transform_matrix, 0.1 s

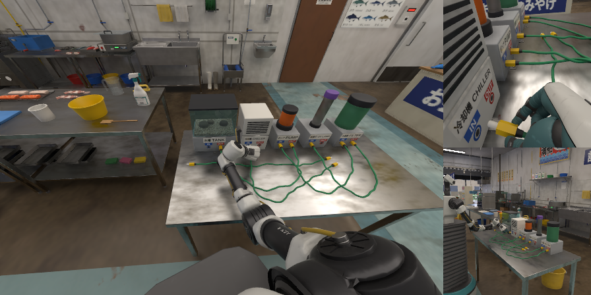R 562 -440 58, 58 -32 -75, -48 -88 0, 5, tips 14 33 124, 15 63 125, 7 45 63, -10 43 56, -22 42 51. Base. Head -24 42. Camera 84 -38 659, 66 -30 -69, -41 -91 1
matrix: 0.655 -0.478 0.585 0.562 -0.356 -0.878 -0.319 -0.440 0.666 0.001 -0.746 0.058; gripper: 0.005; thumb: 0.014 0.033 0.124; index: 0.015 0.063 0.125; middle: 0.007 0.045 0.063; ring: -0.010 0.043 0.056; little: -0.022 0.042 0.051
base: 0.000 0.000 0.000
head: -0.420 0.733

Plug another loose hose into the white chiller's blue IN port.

matrix: 0.660 -0.479 0.579 0.567 -0.360 -0.878 -0.315 -0.443 0.659 0.000 -0.752 0.048; gripper: 0.000; thumb: 0.016 0.053 0.117; index: 0.019 0.045 0.119; ring: -0.010 0.042 0.056; little: -0.021 0.041 0.051
head: -0.418 0.733
